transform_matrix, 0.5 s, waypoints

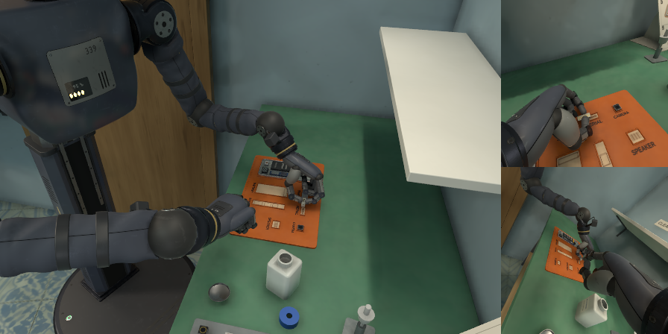R 519 14 118, 5 35 -94, -12 93 34, 0, tips 33 78 95, 29 109 122, 6 40 64, -10 38 59, -22 38 54. L 536 266 15, 24 -40 -88, -89 -45 -5, 0, tips 18 -35 106, 19 -55 108, 7 -43 69, -10 -41 61, -22 -40 55. Camera 848 -370 670, -48 63 -61, 79 62 1
right matrix: -0.991 -0.124 0.046 0.519 -0.101 0.932 0.348 0.014 -0.087 0.340 -0.936 0.118; gripper: 0.000; thumb: 0.033 0.078 0.095; index: 0.029 0.109 0.122; middle: 0.006 0.040 0.064; ring: -0.010 0.038 0.059; little: -0.022 0.038 0.054
left matrix: 0.379 -0.893 0.244 0.536 -0.801 -0.448 -0.397 0.266 0.464 -0.046 -0.885 0.015; gripper: 0.000; thumb: 0.018 -0.035 0.106; index: 0.019 -0.055 0.108; middle: 0.007 -0.043 0.069; ring: -0.010 -0.041 0.061; little: -0.022 -0.040 0.055

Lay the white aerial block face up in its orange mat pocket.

right matrix: -0.991 -0.123 0.047 0.518 -0.100 0.932 0.349 0.015 -0.087 0.341 -0.936 0.118; index: 0.029 0.110 0.122
left matrix: 0.378 -0.893 0.245 0.543 -0.801 -0.448 -0.397 0.252 0.464 -0.046 -0.884 0.012; thumb: 0.018 -0.037 0.105; index: 0.020 -0.052 0.106; middle: 0.007 -0.043 0.068; little: -0.021 -0.040 0.055
